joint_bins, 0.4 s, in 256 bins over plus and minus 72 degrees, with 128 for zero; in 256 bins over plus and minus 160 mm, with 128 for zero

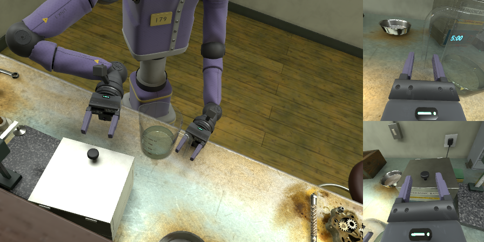R joints 40 70 -79 135 -36 -97 -76, 353 -276 208, 88 -48 -4, -48 -88 0, 50. L joints 13 6 -27 69 125 -32 61, 399 -46 55, 61 -79 0, -79 -61 0, 38. Torso joints 486. Camera 754 -333 802, -49 34 -80, 39 91 15

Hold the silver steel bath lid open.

128 126 129 117 129 135 132 165 128 128 128 128 128 128 128 0 128
